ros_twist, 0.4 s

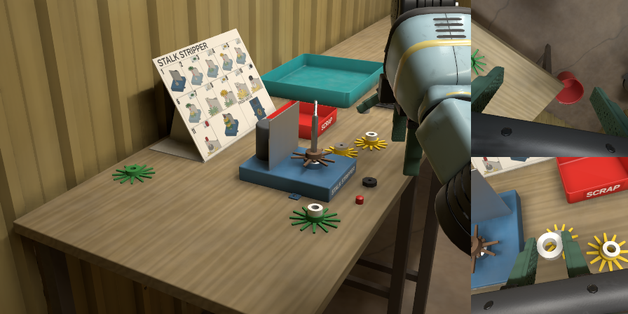R 426 -514 152, 69 -33 -65, -42 -91 0, 30. L 428 57 287, 0 0 -100, 0 100 0, 110. Base. Camera 581 824 629, 12 -90 -42, -99 -12 -2

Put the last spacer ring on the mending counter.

right_twist: {linear: {x: -0.145, y: -0.150, z: -0.122}, angular: {x: 0.01, y: -0.01, z: -0.23}}
right_gripper: {position: 0.000}
left_twist: {linear: {x: 0.000, y: 0.000, z: 0.000}, angular: {x: 0.00, y: 0.00, z: 0.00}}
left_gripper: {position: 0.110}
cmd_vel: {linear: {x: 0.000, y: 0.000}, angular: {z: 0.000}}
